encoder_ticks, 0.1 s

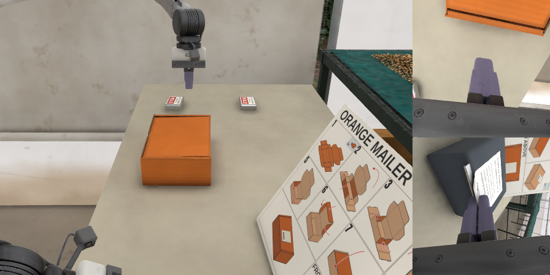R joints 48 71 -114 92 -81 -36 69, 405 -459 92, 83 26 -50, 48 15 87, 0. L joints 39 63 -75 120 58 -67 -26, 355 280 156, 2 -14 -99, -99 -12 0, 0. Torso joints 522. Base. Camera 527 -799 539, -10 88 -46, 99 11 1
2592,2861,745,3097,1125,1642,2834,0,2492,2767,1192,3412,2710,1283,1755,0,522,0,0,2048

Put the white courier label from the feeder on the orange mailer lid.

2611,2902,757,3149,1142,1671,2803,0,2491,2766,1192,3413,2709,1283,1756,0,522,0,0,2048
